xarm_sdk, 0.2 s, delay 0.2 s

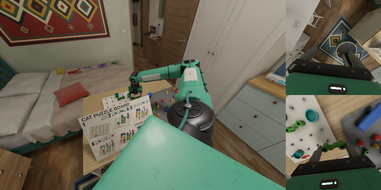R 501 -531 95, 1 1 -100, -71 -71 -1, 77. L 519 460 447, 0 0 -100, 0 -100 0, 110. Base. Head -55 43. Camera 101 -69 697, 42 -60 -68, -82 -57 0
right.set_servo_cartesian([501.0, -531.0, 94.6, -179.4, 0.2, -45.0])
right.set_gripper_position(594)
left.set_servo_cartesian([518.7, 459.9, 447.2, 180.0, 0.1, 0.0])
left.set_gripper_position(850)
base.move(0.0, 0.0, 0.0)
head.move(-55.1, 43.0)

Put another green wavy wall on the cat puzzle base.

right.set_servo_cartesian([588.0, -476.0, 82.2, -179.2, -0.5, -30.9])
right.set_gripper_position(517)
left.set_servo_cartesian([519.0, 460.4, 446.9, 179.9, 0.1, 0.0])
